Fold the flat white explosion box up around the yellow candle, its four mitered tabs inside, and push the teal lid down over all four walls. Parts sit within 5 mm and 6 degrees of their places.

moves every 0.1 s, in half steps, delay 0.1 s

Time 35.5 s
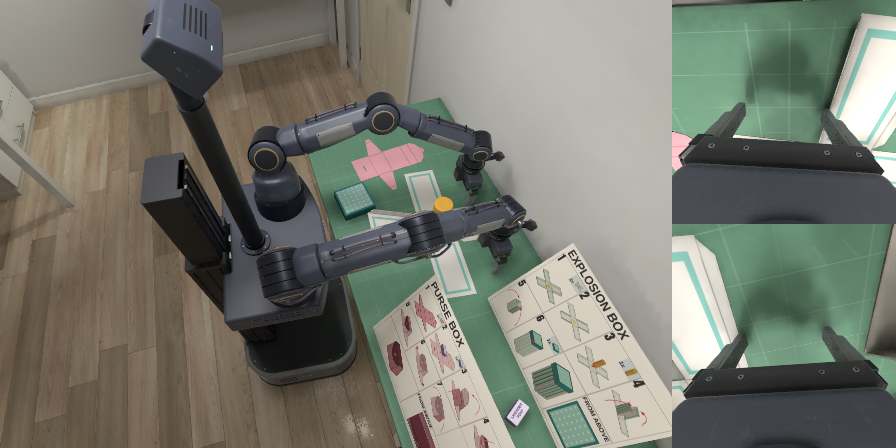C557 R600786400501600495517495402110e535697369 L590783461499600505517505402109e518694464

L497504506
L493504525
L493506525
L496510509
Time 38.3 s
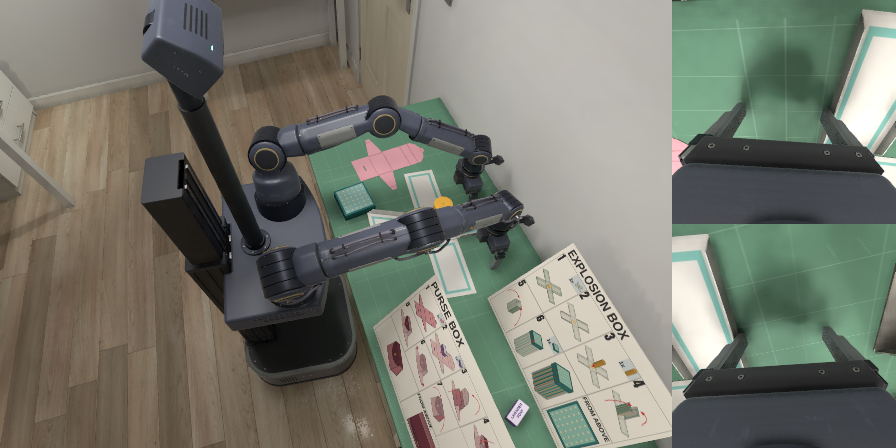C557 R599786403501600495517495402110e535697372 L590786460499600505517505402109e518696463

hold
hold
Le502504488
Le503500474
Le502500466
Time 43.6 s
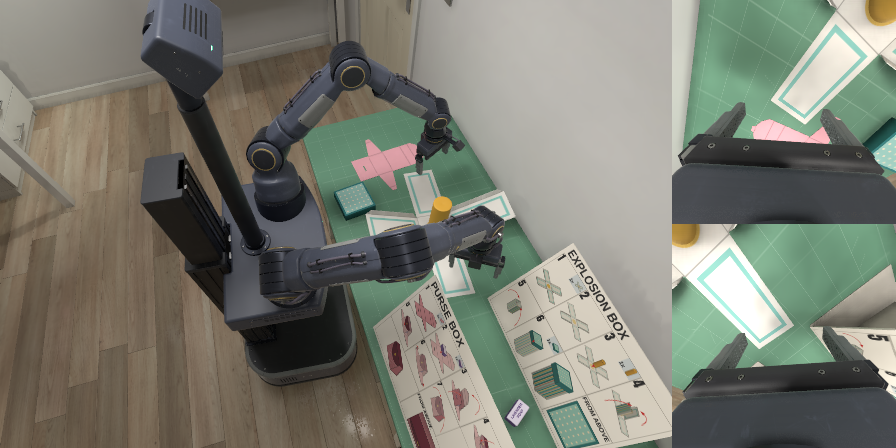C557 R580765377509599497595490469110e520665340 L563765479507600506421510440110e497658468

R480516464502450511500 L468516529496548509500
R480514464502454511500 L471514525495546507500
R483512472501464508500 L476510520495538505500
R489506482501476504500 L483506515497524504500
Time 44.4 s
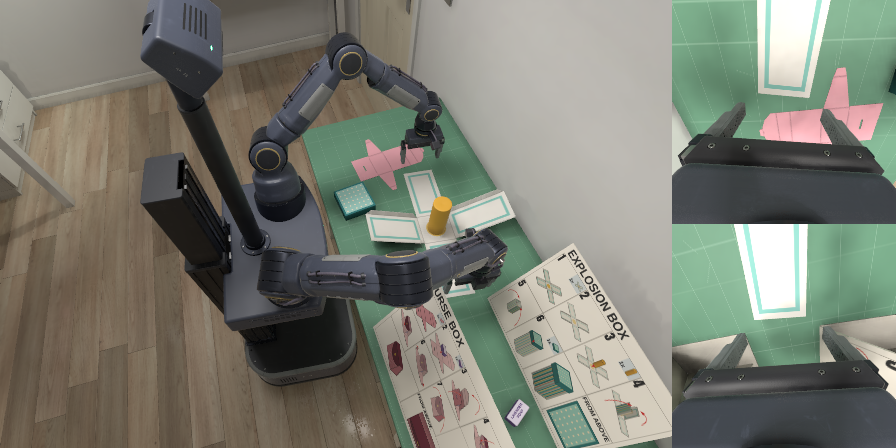C557 R575770367500600500599500516110e520669330 L555769487500600500401500484110e495660481

hold
hold
R498504500 L498504500
R496510499 L498512500
R494522499 L498522500
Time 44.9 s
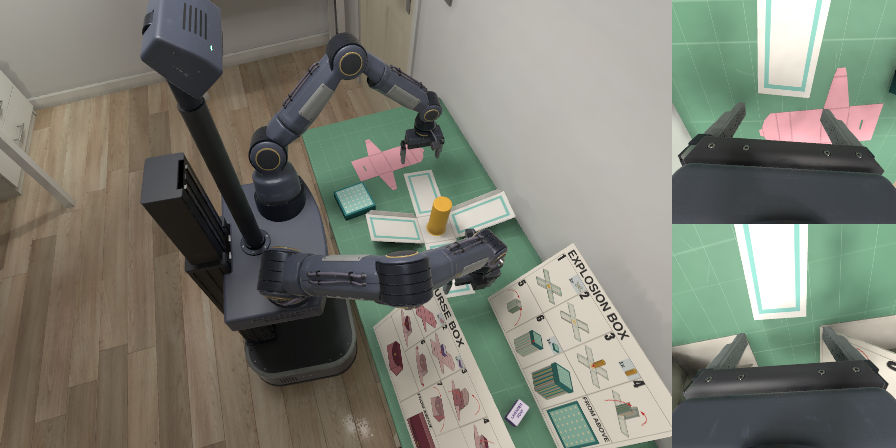C557 R575771367500600500599500517110e520669330 L555771487500600500401500483110e495661481

R494530501 L498530500500500498500
R494534501 L498536500
R494534501500502500500 L498536502
R494534499 L498536502500502500500
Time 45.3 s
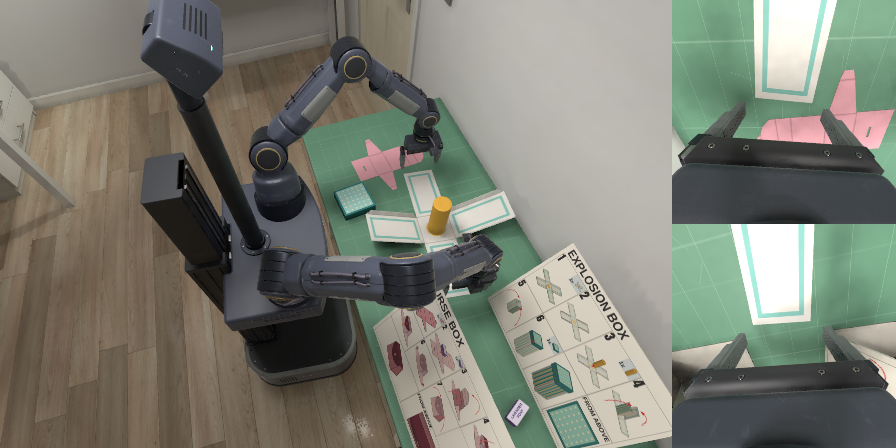C557 R574777367500600500599500516110e522672330 L555777487500600500401500483110e497663481

R494536501 L498534502
R494532501 L498530500
R494528501e511522496 L498526500
R498518500 L498520500
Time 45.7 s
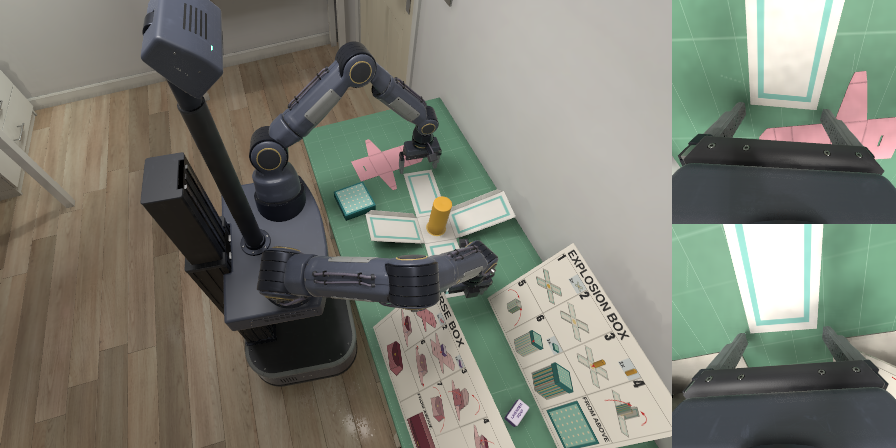C557 R573785367500600500599500516110e525676330 L555785487500600500401500484110e501669482

R498512500 L498514500
R498506500
R498502500 L498502502
hold
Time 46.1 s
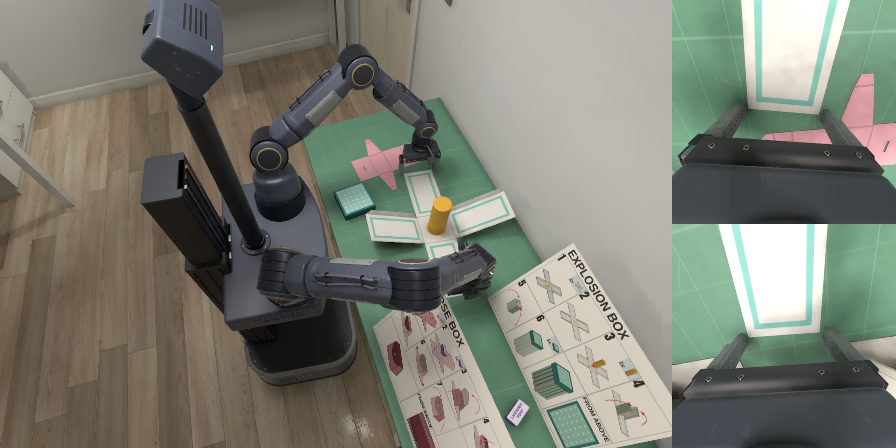C557 R573787367500600500599500516110e525678330 L555787487500600500401500484110e502670482

hold
hold
R498500500500500500497 L498500500500500498497
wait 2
L498500500500502500496
R498498500500500500497
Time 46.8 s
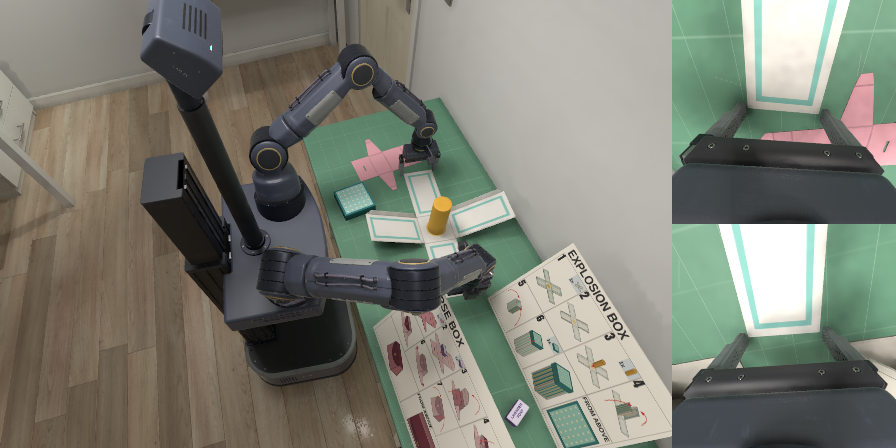C557 R573787367500600500599500516107e525678330 L554787487500600500401500484106e502670482

L500500500500500500497
R498498500500500500497
L498500500500500498497
hold
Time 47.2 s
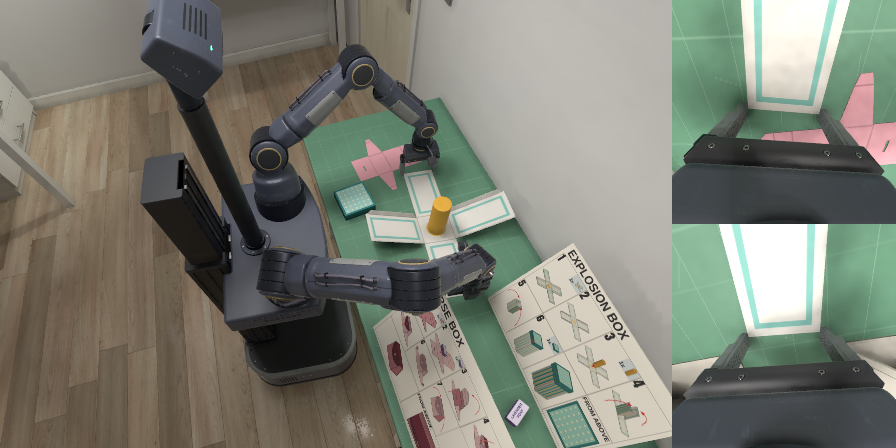C557 R573787367500600500599500516102e525678330 L555787487500600500401500485102e502670482

hold
L498500500500500500496
L498500500500500498509
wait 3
R498492502 L498492500
R498480502 L498482500
R495470503 L496470499
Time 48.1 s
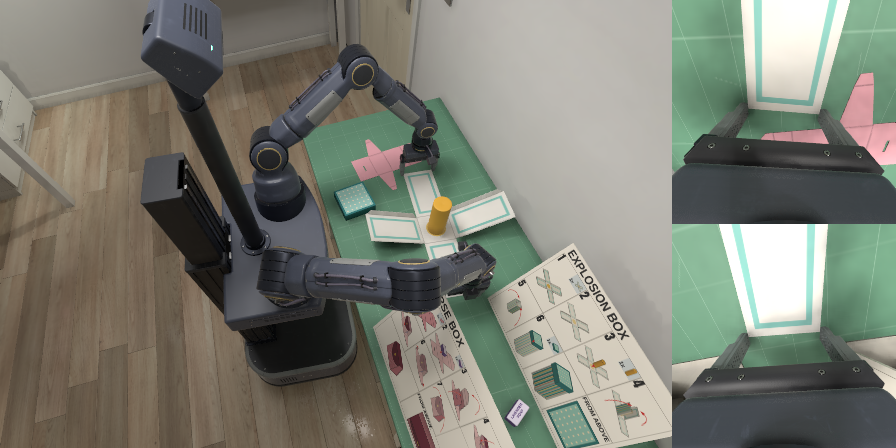C557 R573787367500600500599500516102e525677330 L555787487500600500401500484102e502670482

R491464504 L492462499500500500500
R482460507 L484460497
R474460507 L476458496
R466462510 L469460494
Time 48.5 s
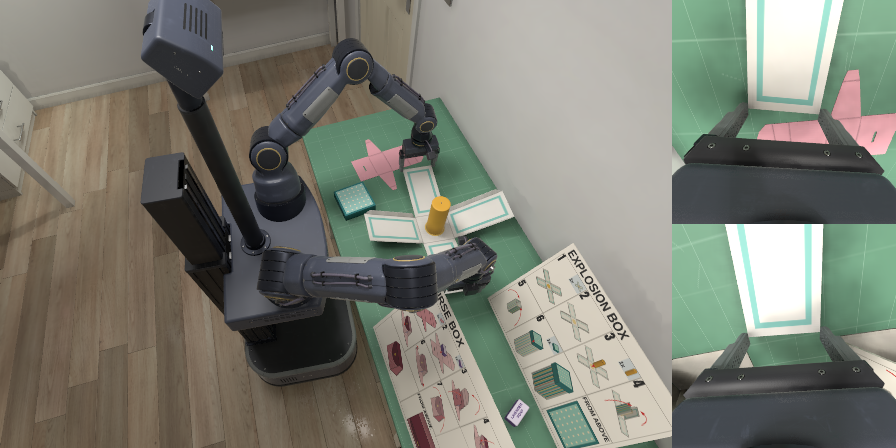C557 R572779368500600500599500516102e522673330 L553780487501600500401501485102e498664482

R459460513 L463462493
R457464512 L461466493
R457468512 L461468493
R459466515 L461466491
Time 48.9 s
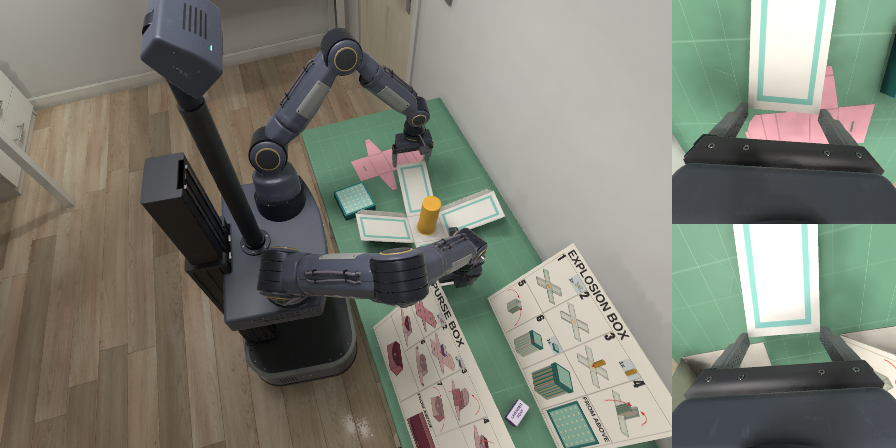C557 R564772370500600500599500516102e517665329 L546772485501600500401501485102e491657481

R460464517 L463464489
R466462520 L470462484
R471460523 L479460482
R480452531 L489452472
